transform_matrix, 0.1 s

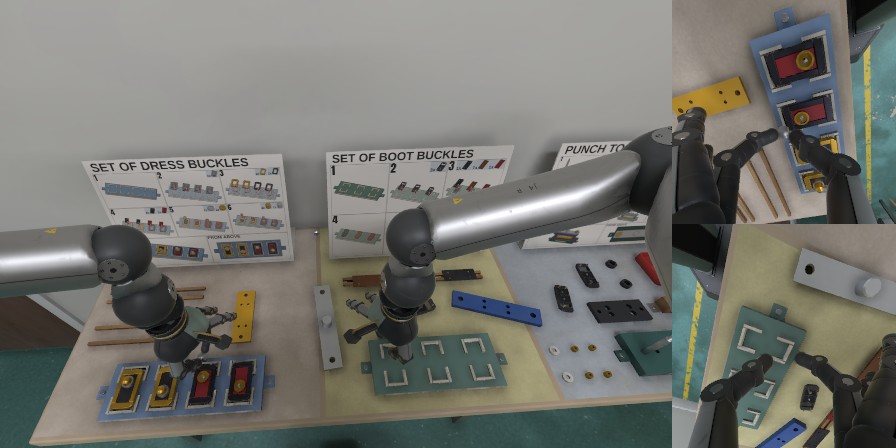R 372 -117 81, 1 1 -100, 89 46 1, 24, tips 0 -22 145, 23 102 129, 0 20 146, -23 98 133. L 366 250 77, 1 0 -100, -94 34 -1, 11, tips 0 15 145, 23 -89 139, 0 -14 146, -23 -89 139. Base. Head -3 49. Camera 132 -3 715, 66 -3 -75, -5 -100 0
right matrix: -0.458 0.889 0.009 0.372 0.889 0.458 0.010 -0.117 0.005 0.013 -1.000 0.081; gripper: 0.024; thumb: 0.000 -0.022 0.145; index: 0.023 0.102 0.129; middle: 0.000 0.020 0.146; ring: -0.023 0.098 0.133
left matrix: -0.340 -0.940 0.014 0.366 -0.941 0.340 -0.002 0.250 -0.003 -0.013 -1.000 0.077; gripper: 0.011; thumb: 0.000 0.015 0.145; index: 0.023 -0.089 0.139; middle: 0.000 -0.014 0.146; ring: -0.023 -0.089 0.139
base: 0.000 0.000 0.000
head: -0.052 0.848

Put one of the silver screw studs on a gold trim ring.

right matrix: -0.458 0.889 0.009 0.373 0.889 0.458 0.012 -0.117 0.006 0.013 -1.000 0.081; index: 0.023 0.103 0.129; ring: -0.023 0.102 0.129
left matrix: -0.214 -0.977 0.004 0.347 -0.977 0.214 -0.001 0.257 0.000 -0.004 -1.000 0.071; gripper: 0.000; thumb: 0.000 0.012 0.144; index: 0.023 -0.090 0.139; middle: 0.000 -0.010 0.145; ring: -0.023 -0.090 0.139
